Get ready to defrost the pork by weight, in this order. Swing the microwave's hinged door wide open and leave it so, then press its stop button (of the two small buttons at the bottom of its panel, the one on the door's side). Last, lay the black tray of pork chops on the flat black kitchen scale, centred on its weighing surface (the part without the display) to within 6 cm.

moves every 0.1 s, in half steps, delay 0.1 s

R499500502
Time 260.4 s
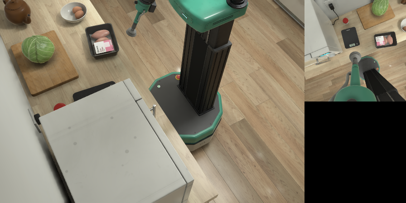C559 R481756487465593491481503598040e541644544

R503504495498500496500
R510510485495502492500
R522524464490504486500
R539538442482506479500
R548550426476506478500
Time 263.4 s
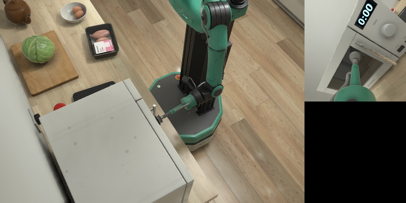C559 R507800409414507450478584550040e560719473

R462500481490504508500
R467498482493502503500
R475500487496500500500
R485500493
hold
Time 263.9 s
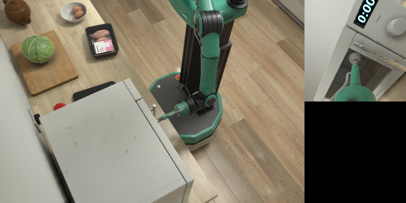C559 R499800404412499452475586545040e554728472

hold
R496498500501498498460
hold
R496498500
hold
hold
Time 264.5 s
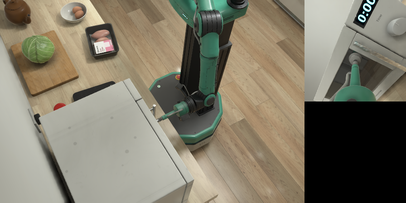C559 R499800404412500452475585545000e554728472

hold
R494498499
hold
R496498500
hold
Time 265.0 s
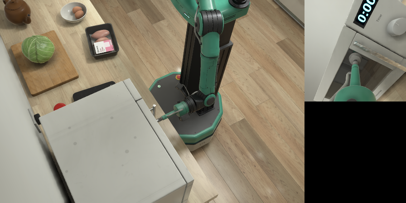C559 R499800404412500452475585545000e553729472

hold
R504498505500504500500
R515498510500508500500
R532498520501512498500
R555498529502518497500
R577498536500522496500
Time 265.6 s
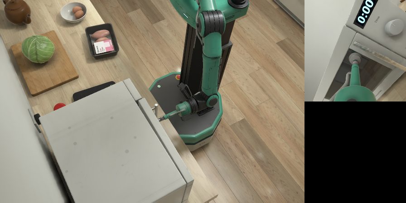C559 R502800406410500457478586547000e555729472

R583498533501520494500
R586496528501516491500
R587496523502514489500
R581494517501510491500
R573494512499506490530
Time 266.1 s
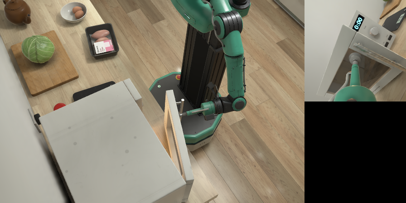C559 R525800413403506477493585552000e570733476

R553492509500500493500
R532492508499496494500
R513496506
hold
hold
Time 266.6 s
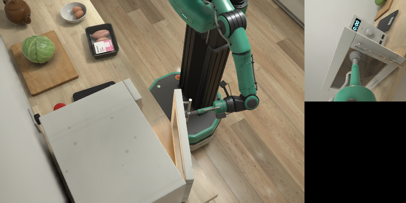C559 R534799415402510480499586551040e577734478

R503502499
hold
R496498502
R503494502500496496500
R512490503501492494500
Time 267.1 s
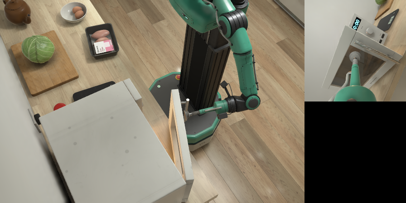C559 R536800415403510479498586551040e578734479

R527474505502482489500
R534460507502474485500
R529440506501470479500
R514432508503470476500
R497424505503468476500
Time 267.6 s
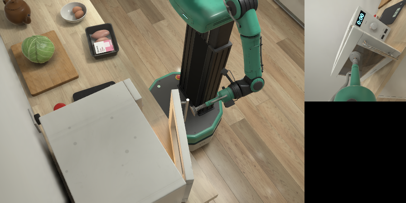C559 R543790415411522460498585552040e581712481

R482426506503468476500
R468428506503470476500
R456436506503470476500
R439446507506470475500
R428460509506472475500
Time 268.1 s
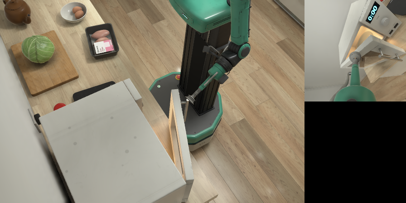C559 R536772417433541438501584554040e569676492

R415476511507472474500
R409496509510472473500
R411520511513472475500
R421542510517474477500
R446568507521476478500
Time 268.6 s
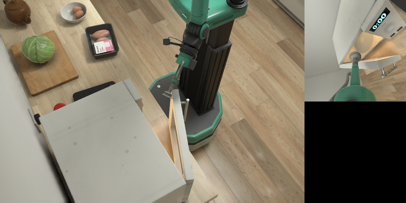C559 R514771419461559429505578562040e544660505

R475584503523478479500
R516582508522480480500
R550566510518484483500
R574540513511488486500
R588520514507490488500
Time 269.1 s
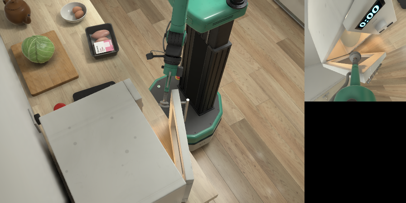C559 R515790420485576436506565576040e533667500

R601506516506490487500
R609498511506490487500
R613498504503490488500
R615498496501488487500
R613500488501488487500
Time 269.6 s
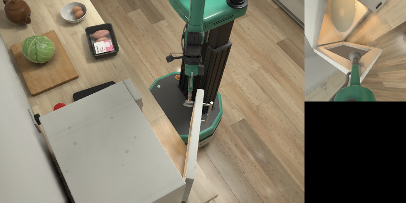C559 R542792422498579439506561579040e542666499

R610498479502490489500
R610498472502490489500
R607498465502490489500
R602498457501490491500
R600498449501492491500
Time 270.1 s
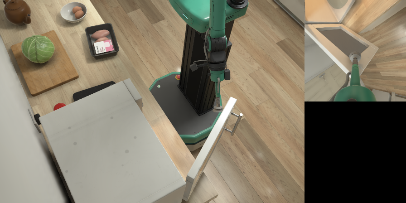C559 R571792415511580441505559581040e554668497

R595498442501494491500
R591498434500494493500
R578498435499494494500
R569498439499496494500
R554498447
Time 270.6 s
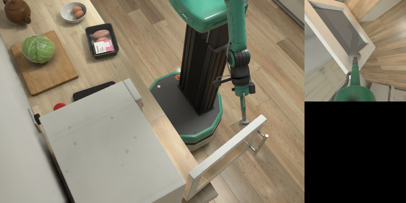C559 R594792398519579442503558581040e563677490

R543498454499498497500
R531496465
R519498477
R510498485498500499500
R505498492
